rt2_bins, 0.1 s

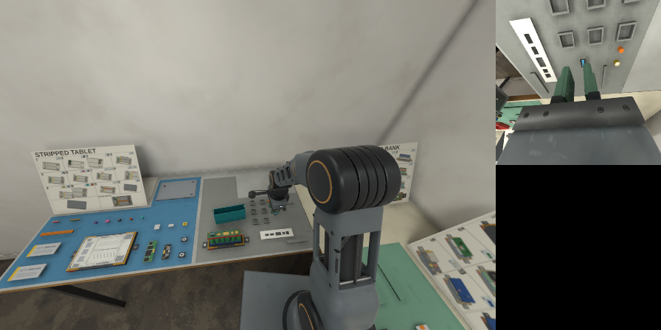R 423 88 899, 0 1 -100, 97 25 0, 19. Base. Camera 22 173 1530, 72 6 -69, 8 -100 0

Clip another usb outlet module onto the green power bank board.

0 136 116 121 128 128 128 204 128 128 128
